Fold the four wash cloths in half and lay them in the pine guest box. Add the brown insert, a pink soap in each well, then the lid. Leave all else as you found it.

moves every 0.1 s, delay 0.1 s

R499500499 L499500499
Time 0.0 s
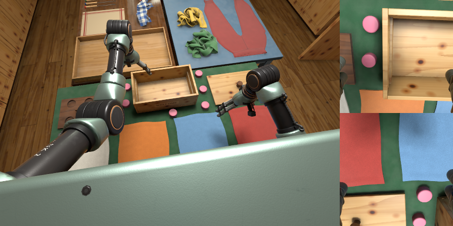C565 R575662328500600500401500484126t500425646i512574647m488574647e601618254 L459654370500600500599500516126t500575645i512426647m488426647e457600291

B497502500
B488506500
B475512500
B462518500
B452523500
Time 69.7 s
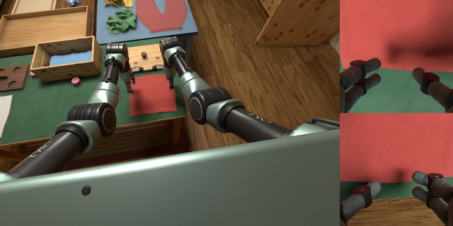C565 R501677374500600500488500599041t500470645i512529646m488529646e527602300 L450677368500600500512500401041t500530645i512472646m488472646e446603288

R500521491 L500520490
R501521493 L500520492
R500517496 L499517495
R499513498 L499512496
R499507499 L499506497
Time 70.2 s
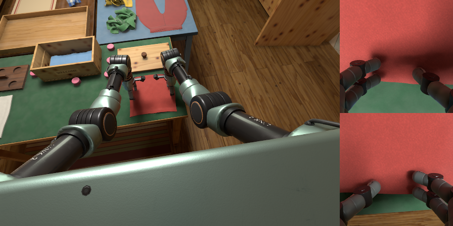C565 R502687370500600500487500599041t500470645i512529646m488529646e527604299 L451687364500600500512500401041t500530645i512472646m488472646e446604287

hold
hold
hold
Rt500505500i500495500m500495500 Lt500495500i500505500m500505500
hold
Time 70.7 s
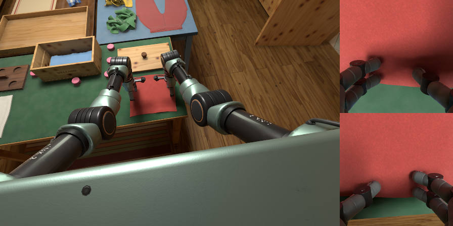C565 R502688370500600500488500599041t500470645i512529646m488529646e528603300 L451688364500600501512501401041t500530645i512472646m488472646e446604287

Rt500505500i500495500 Lt500495500i500505500
Rt500505500i500495500m500495500 Lt500495500i500505500m500505500
Rt500505500i500495500m500495500 Lt500495500i500505500m500505500
Rt500505500i500495500m500495500 Lt500495500i500505500m500505500
Rt500505500i500495500m500495500 Lt500495500i500505500m500505500
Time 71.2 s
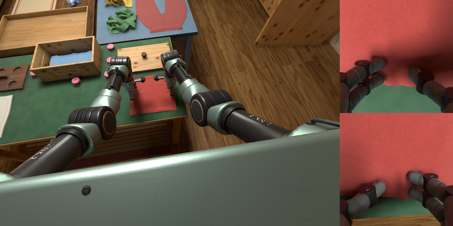C565 R502688370500600500488500599028t500478646i512523647m488523647e528603300 L451688364500600501512501401029t500523646i512478647m488477647e446604287

Rt500505500i500495500m500495500 Lt500494500i500505500m500505500
Rt500505500i500494500m500495500 Lt500494500i500506500m500505500
Rt500506500i500494500m500495500 Lt500494500i500506500m500505500
Rt500506500i500494500m500494500 Lt500494500i500506500m500506500
Rt500506500i500494500m500494500 Lt500494500i500507500m500506500
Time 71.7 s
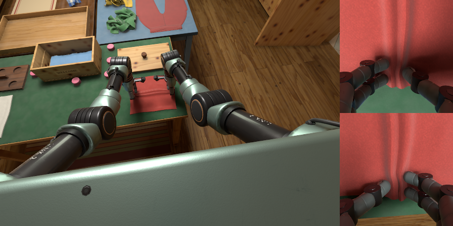C565 R502688370500600500488500599015t500484646i512517647m488517647e528603300 L451688364500600501512501401016t500516646i512483647m488483647e446604287

Rt500506500i500493500m500494500 Lt500493499i500507499m500506499
Rt500506499i500493499m500494499 Lt500493499i500507499m500506499
Rt500507499i500493499m500493499 Lt500494499i500507499m500506499
Rt500507499i500493499 Lt500494499m500505500
Rt500501499m500494499 Lt500499499i500502499m500505500
Rt500504499i500497499m500497499 Lm500506500
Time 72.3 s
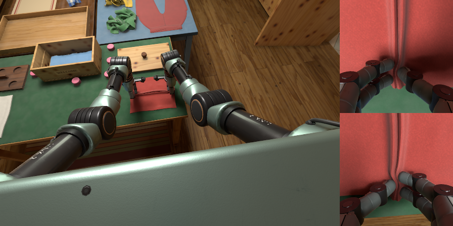C565 R502688370500600500488500599003t500490647i512510648m488511648e528603300 L451688364500600501512501401004t500510647i512489648m488489647e446604287

Rt500512495i500490496m500491496 Lm500507499
R499502498500500500500t500521490i500485493m500485493 Lt500497499m500503499
Rt500525486i500480490m500481491 Lt500489495i500507497m500508496
Lt500481491i500514494m500514493
Lt500476487i500518492m500518491
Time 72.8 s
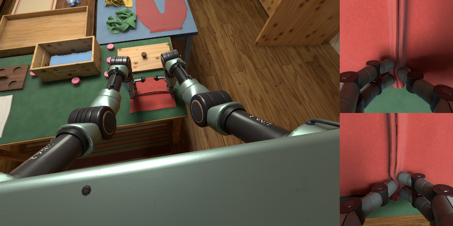C565 R502688370499600500488499599000t500492646i512509647m488509647e528603299 L451688364500600501512501401002t500510646i512491646m488492647e446604287

Ri500481491
Li500515493
Lt500479488
hold
hold
hold
hold
hold
hold
hold
hold
R500501499 L498501497
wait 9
R500497499 L499497497
R500492500 L499492498
R500487502 L499487500
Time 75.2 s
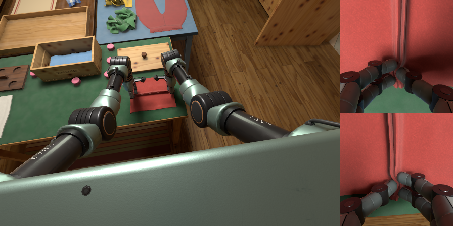C565 R502687370500600500488500599000t500492646i512509647m488509647e528603299 L451687363500600500512500401000t500508645i512493646m488492646e446604287

R500484503 L499483502
R500483503 L499483501500499500500
R500483502 L499483501
R500486502 L499487500
R500491501 L499491500
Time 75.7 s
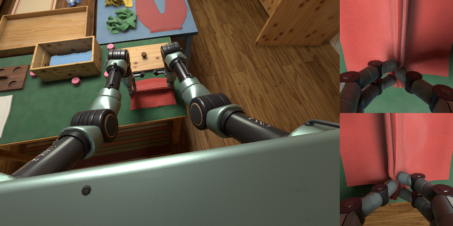C565 R502679372499600500488499599000t500492646i512509647m488509647e527604297 L451679365500600501513501401000t500508645i512493646m488492646e447605286

L499496499
R500499500 L499498499
hold
hold
R501495500 L500495499
R501489502 L500489501
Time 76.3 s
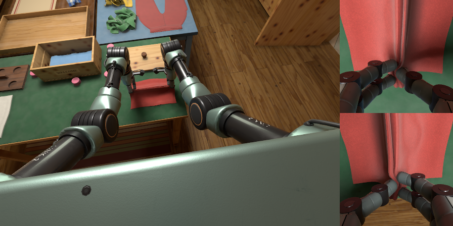C565 R502677372500600500488500599000t500492646i512509647m488509647e527604297 L451677365500600501513501401000t500508645i512493646m488492646e447605285

R502483505500499500500 L501482503500499500500
R502479507 L501478504
R502476507500499499500 L501476504500499500500
R501475507500499499500 L501474505
R501475507 L500475505500499500500
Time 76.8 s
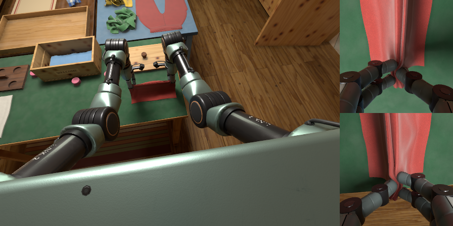C565 R503669374499600500487500599000t500492646i512509647m488509647e527603299 L452669367500600500513500401000t500508645i512493646m488492646e449604287

R500476507500499500500 L499476505
R500475507 L499475505500499500500
R499476507501499500500 L498475506
R499475508 L498475506501500500500
R498477507502500500500 L497476506502500500500
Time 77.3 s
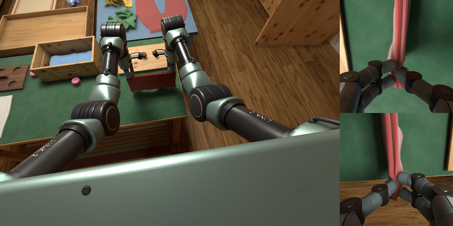C565 R503655379499600501485499599000t500492646i512509647m488509647e526599302 L453655371500600501515501401000t500508645i512493646m488492646e449600290

R498476507 L497475506502500500500
R498476507502500500500 L497476506502500501500
R499475508502500500500 L498475507502500501500
R499476508502500500500 L498476507502500500500
R499476508502500500500 L498476507502500500500
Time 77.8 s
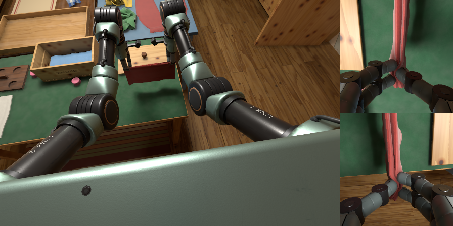C565 R503643383499600504485496599000t500492646i512509647m488509647e525595305 L452643375499600504515504401000t500508645i512493646m488492646e449597293

R498476508502500500500 L497476507502500500500
R498476508502500500500 L497476508502500500500
R498477507502500500500 L497477508502500500500
R498481506 L497481506
R499487504501500500500 L498487503
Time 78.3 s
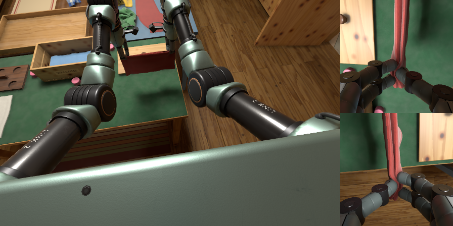C565 R502631388499600507485493599000t500493646i512509647m488509647e525590309 L451631380499600507515507401000t500508645i512493646m488492646e448591297

R499493502 L498493501
hold
hold
hold
hold
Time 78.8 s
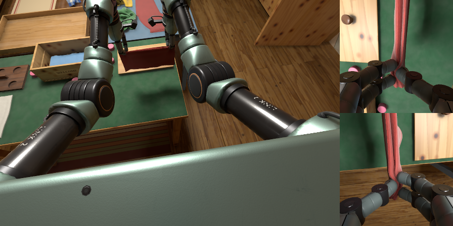C565 R502627389498600508485492599000t500493646i512509647m488509647e525587310 L451627381499600508515508401000t500508645i512493646m488492646e448589298

B501502500
B505507500
B509515500
B514523500
L494503500500500500500 B518530500
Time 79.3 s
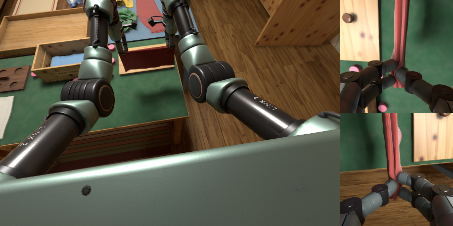C565 R501627389498600508485492599000t500493646i512509647m488509647e522587311 L451626381499600508515508401000t500508645i512493646m488492646e445589299

B522536500
B526542500
B530548500
B533552500
B534560500
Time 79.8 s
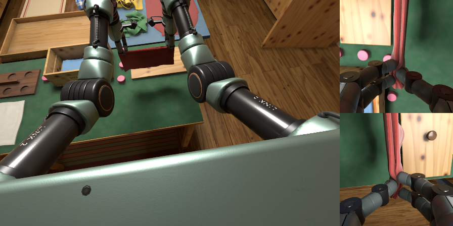C565 R502627389499600508485492599000t500493646i512509647m488509647e526588311 L451627381499600508515508401000t500508645i512493646m488492646e449589299

B536564500
B538563500
B539561500
B541563500
B539562499
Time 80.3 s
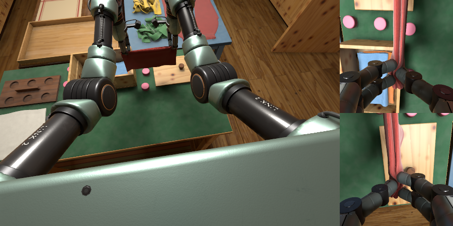C565 R506627390498600508485492599000t500493646i512509647m488509647e531589312 L455627382499600508515508401000t500508645i512493646m488492646e454588299

B539562500
B537560500
B537559500
B534555500
B532552500
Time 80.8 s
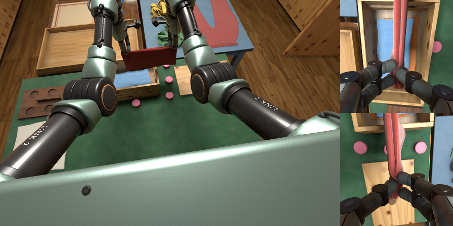C565 R507628390499600508485492599000t500493646i512509647m488509647e532589311 L456628382499600508515508401000t500508645i512493646m488492646e455588299

B528546500
R502500498 B525540500
B521534500
B517529500
B513522500
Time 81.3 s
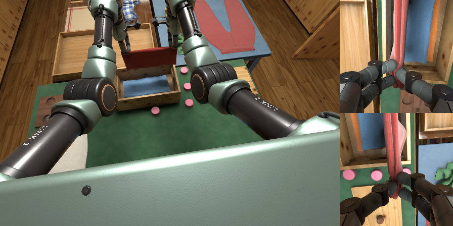C565 R507628389499600508485492599000t500493646i512509647m488509647e532589311 L456628381499600508515508401000t500508645i512493646m488492646e455588299

B509514500
B505507500
hold
hold
hold
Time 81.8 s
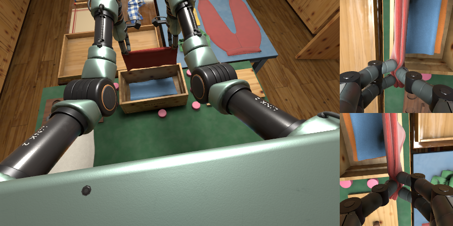C565 R507628389499600508485492599000t500493646i512509647m488509647e532589311 L456628381499600508515508401000t500508645i512493646m488492646e455588299

hold
hold
R499501499 L499501499
hold
hold
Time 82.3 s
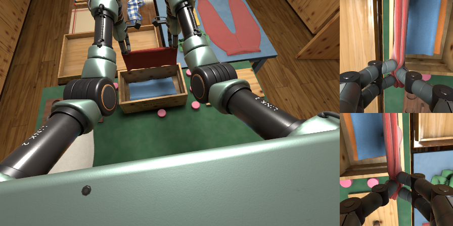C565 R506628390498600508485492599000t500493646i512509647m488509647e532589311 L456627382499600508515508401000t500508645i512493646m488492646e455588299

hold
hold
hold
hold
hold
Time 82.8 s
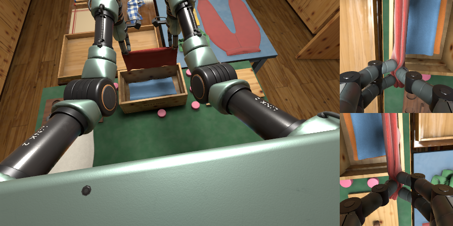C565 R506628390498600508485492599000t500493646i512509647m488509647e531589311 L456627382499600508515508401000t500508645i512493646m488492646e455588299

hold
hold
hold
hold
hold
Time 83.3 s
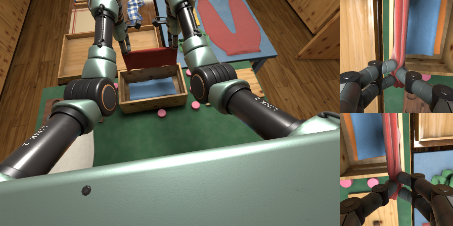C565 R506628390498600508485492599000t500493646i512509647m488509647e531589311 L456627382499600508515508401000t500508645i512493646m488492646e455588299

hold
hold
hold
hold
hold
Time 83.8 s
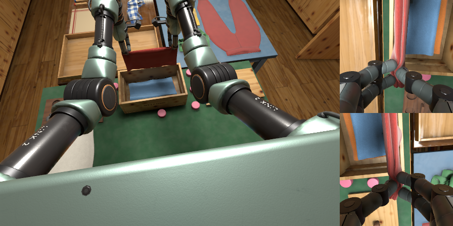C565 R506628390498600508485492599000t500493646i512509647m488509647e531589311 L456627382499600508515508401000t500508645i512493646m488492646e455588299

L499501498
R499505497 L498505497
R497511495 L496511495
R495517494501499500500 L494517493501499500500
R494520495 L493521493
R495522495 L493523494501499500500
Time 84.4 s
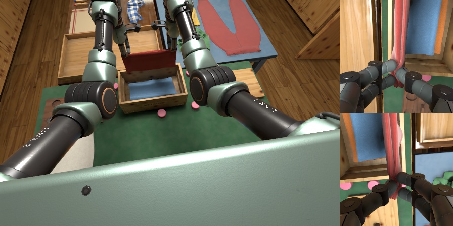C565 R505631389498600508485492598000t500493646i512509647m488509647e531591310 L454631380499600508515508401000t500508645i512493646m488492646e454591297

R496522497501500500500 L495522497
R498523498502500500500 L497522498502499501500
R499522501503499500500 L498521500503499501500
R500521505504499500500 L499520504504500501500
R500520509505500501500 L498520508504500501500
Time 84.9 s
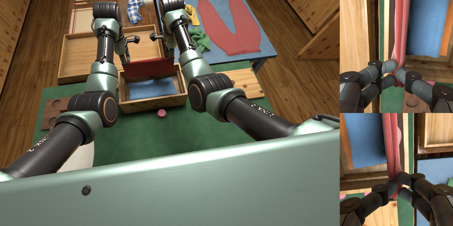C565 R503642388498599511484489598000t500493646i512509647m488509647e530595307 L452642380498599511517511402000t500508645i512493646m488492646e454597294

R500520511505500501500 L498521511505500501500
R500521511505500501500 L498521512505500501500
R501521508504500500500 L499521508504500500500
R501521505503500500500 L499521504503500500500
R501517502 L499517501
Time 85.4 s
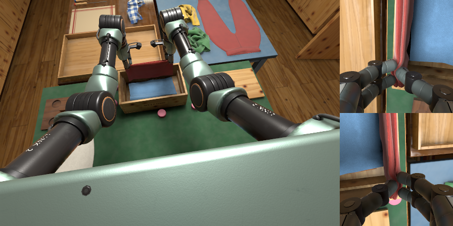C565 R502652393497598517484482597000t500493646i512509647m488509647e531594308 L451652385497598517516517403000t500508645i512493646m488492646e452596294

R501513500 L500513500
L500506499501500500500
R501502499
R501500499
hold
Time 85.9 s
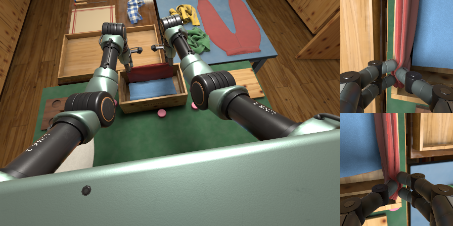C565 R502658394497598519483481597000t500493646i512509647m488509647e532593308 L451658386497598519516520403000t500508645i512493646m488492646e452596294

hold
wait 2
R502501496 L500501496
R502503493499500500500 L500503493499500500500
R502505488498500500500 L501505489497500500500
R502505486497500499500 L501505487497500500500
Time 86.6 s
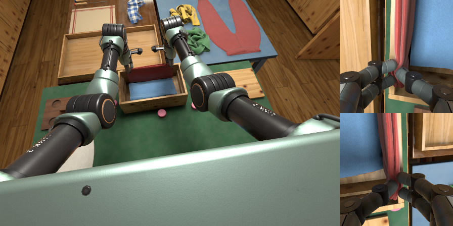C565 R502659393497598518483482597000t500493646i512509647m488509647e532595308 L452659384497598518516519403000t500508645i512493646m488492646e452597294

R502505485496500499500 L501504485496500500500
R502504485496500499500 L501504484496500499500
R503504485496500499500 L501504485496500499500
R503504485496500499500 L501505485496500500500
R503505485496500499500 L502505485495500500500
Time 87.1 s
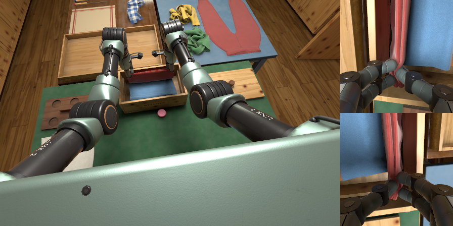C565 R503661386498599512483488598000t500493646i512509647m488509647e531599304 L452661377499599512516512402000t500508645i512493646m488492646e453601291

R502506486496500499500 L501505486495500499500
R502508486496500499500 L501507487496500499500
R502509487495500499500 L501509487496500500500
R503509487496500499500 L501509487496500500500
R503508488496500500500 L501509487496500499500
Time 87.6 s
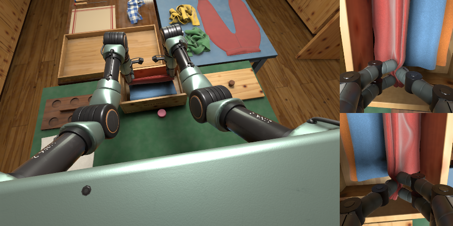C565 R504664380500600504483496599000t500493646i512508647m488509647e531601302 L453664371499600504516504401000t500508645i512493646m488492646e453603289

R502509487496500500500 L501509487496500499500
R502509488496500499500 L501510487496500500500
R502511488496500499500 L501510488496500500500
R502511489497500499500 L501510489496500499500
R502511489497500499500 L500510489496500499500
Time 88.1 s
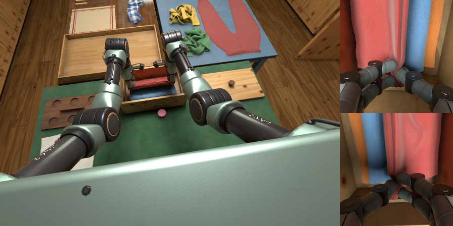C565 R505669374500600497483503599000t500493646i512508647m488509647e532603301 L454669365501600498516497401000t500508645i512493645m488492646e454605287

R502511490496500499500 L500511489497500500500
R502511490496500500500 L500512489497499500500
R502511491497500500500 L501512490497499500500
R502512491497500499500 L500512491496500500500
R502512492497500499500 L501512491
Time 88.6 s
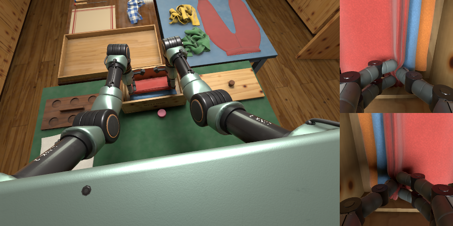C565 R505675369501600492483509598000t500493646i512508647m488509647e532603300 L455675361501600492517492402000t500508645i512493645m488493646e453606286

R502510493 L500510493498500499500
R501507495498500500500 L500508495498500499500
hold
R501501499 L500502498
hold
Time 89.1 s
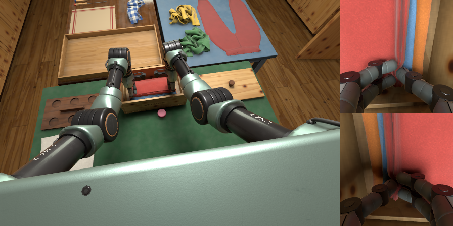C565 R505678367502599488483512598000t500493646i512508647m488509647e532602301 L455678358502599488517488402000t500508645i512493645m488493646e452605287

hold
Rt500522487i500482491 Lm500516492
Rt500512492i500491495m500491495 Lt500489493i500506496m500508495
Rt500493498i500507499m500507499 Lt500507499i500490500m500492499
Rt500480500i500518500m500519500 Lt500520500i500480501m500481500
Rt500478501i500521501m500520501 Lt500522501i500479502m500479501
hold
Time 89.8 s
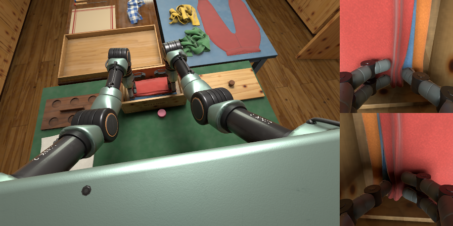C565 R506678367502599488484512598022t500480645i512519646m488519646e532603301 L455678358502599488517488402023t500520645i512481646m488481646e452605287

Rt500494500i500507500m500506500 Lt500506500i500494500m500493500
Rt500499500i500502500 Lt500501500m500498500
Lt500499500
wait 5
R500499499 L500499499
R500495500 L500494500
R500489502501500500500 L500488502501500500500
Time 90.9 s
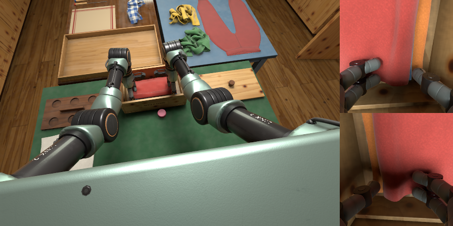C565 R506678367502599488483512598042t500470646i512529647m488528646e532603301 L455678358502599488517488402041t500530645i512472646m488472646e452605287

R500482505502500500500 L499481505502500501500
R499477507503500500500 L499477507502500501500
R499474509503500501500 L499475510503500501500
R499475511503500501500 L499476512504500500500
R499476513504500501500 L498477513504500500500
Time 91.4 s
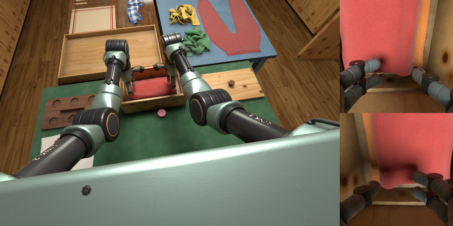C565 R505669370501600491483509598042t500470646i512529647m488528646e531603301 L454669362501600491517491402041t500530645i512471646m488471646e453605287

R499478514504500500500 L498478514503500501500
R498479515504500500500 L498478515504500501500
R498479516504500500500 L498479516504500501500
R499483514503500501500 L498483514503500500500
R499489510 L498489510502500500500
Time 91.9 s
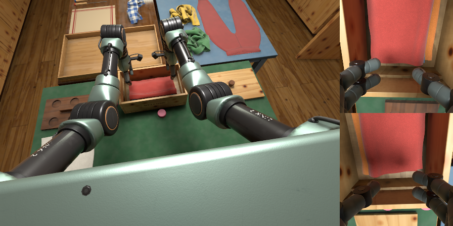C565 R504657378501600498483502599042t500470646i512529647m488528646e531599304 L453657370500600498516498401041t500530645i512471646m488471646e453601291

R500495505501500500500 L499495504
hold
hold
hold
hold
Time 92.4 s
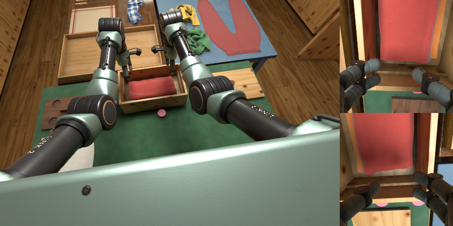C565 R504654381500600500483500599042t500470646i512529647m488529646e531596306 L453654373500600500517500401041t500530645i512471646m488471646e452598293

hold
B498503500
B494509500
B490517500
B486524500
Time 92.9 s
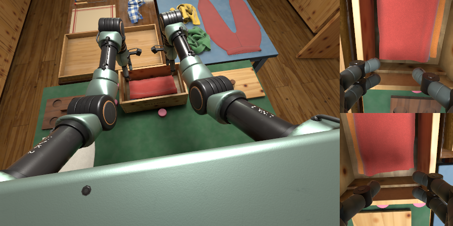C565 R503654381500600500483500599042t500470646i512529647m488529646e530596306 L452654372500600499517499401041t500530645i512471646m488471646e452598292

B482530500
B478536500
B474542500
B471548500
B468553501
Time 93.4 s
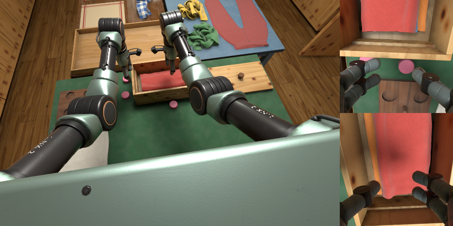C565 R503654381500600500483500599042t500470646i512529647m488529646e532596307 L453654372500600499517499401041t500530645i512471646m488471646e454598294

B466555501
B464559501
B463562500
B462564500
B461564500
